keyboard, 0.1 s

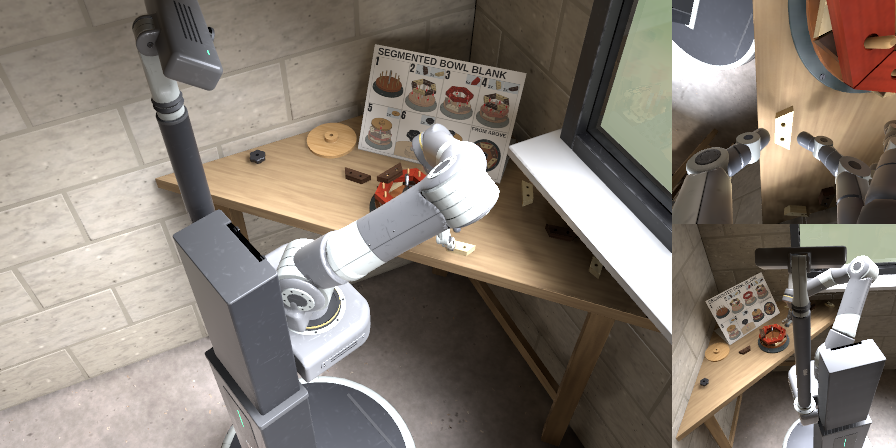R 218 1298 1105, 21 97 -8, 36 0 93, 36, tips 0 -31 176, 30 124 157, 0 28 178, -30 125 157. Base. Camera 1355, -4 75 66, 100 6 0

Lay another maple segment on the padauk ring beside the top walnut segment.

> f3 x1
